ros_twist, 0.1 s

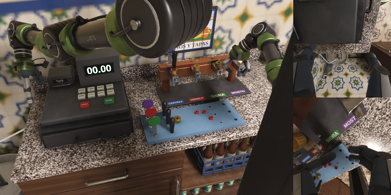R 599 -286 1062, 2 4 -100, -55 -83 -4, 26, tips 0 -22 129, 12 21 130, -12 21 131. L 579 627 1150, 0 0 -100, -99 12 0, 126, tips 0 75 145, 12 -74 147, -12 -74 147. Base. Camera -289 327 1687, 79 -15 -60, -21 -98 -4

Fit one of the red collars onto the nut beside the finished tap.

right_twist: {linear: {x: -0.164, y: 0.191, z: -0.111}, angular: {x: -0.03, y: 0.04, z: 0.26}}
right_gripper: {position: 0.027}
right_thumb: {thumb_x: 0.000, thumb_y: 0.000, thumb_z: 0.000}
right_index: {index_x: 0.000, index_y: 0.000, index_z: 0.000}
right_middle: {middle_x: 0.000, middle_y: 0.000, middle_z: 0.000}
left_twist: {linear: {x: 0.000, y: 0.000, z: 0.000}, angular: {x: 0.00, y: 0.00, z: 0.00}}
left_gripper: {position: 0.126}
left_thumb: {thumb_x: 0.000, thumb_y: 0.000, thumb_z: 0.000}
left_index: {index_x: 0.000, index_y: 0.000, index_z: 0.000}
left_middle: {middle_x: 0.000, middle_y: 0.000, middle_z: 0.000}
cmd_vel: {linear: {x: 0.000, y: 0.000}, angular: {z: 0.00}}
